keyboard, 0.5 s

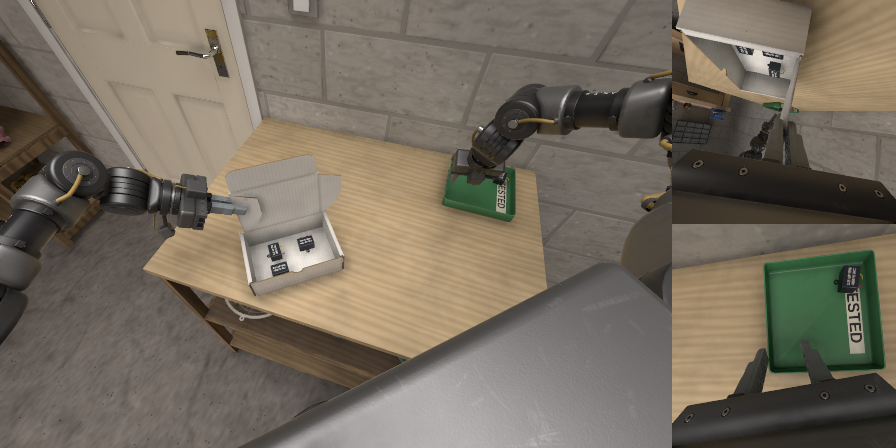R 348 581 596, 8 91 41, 98 0 -20, 46. L -211 509 432, 84 49 24, -27 -1 96, 5. Base. Head -24 53. Camera 664, 0 80 61, 100 0 0

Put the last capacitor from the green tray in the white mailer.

R> d103 f12 w49 e11 L> x5
